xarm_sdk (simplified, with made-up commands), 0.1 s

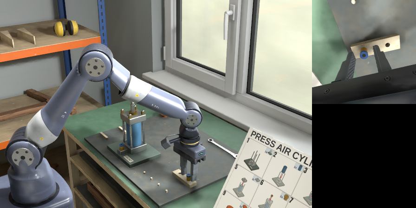R 510 -263 50, 0 1 -100, -3 100 1, 38. Base. Camera -233 -1166 826, 52 76 -40, 82 -57 -2
arm.set_servo_cartesian([510.1, -262.8, 50.4, 179.7, -0.2, -178.1])
arm.set_gripper_position(296)
base.move(0.0, 0.0, 0.0)

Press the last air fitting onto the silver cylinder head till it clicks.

arm.set_servo_cartesian([509.9, -262.8, 50.7, 179.7, -0.2, -178.1])
arm.set_gripper_position(3)
base.move(0.1, 0.1, 0.0)
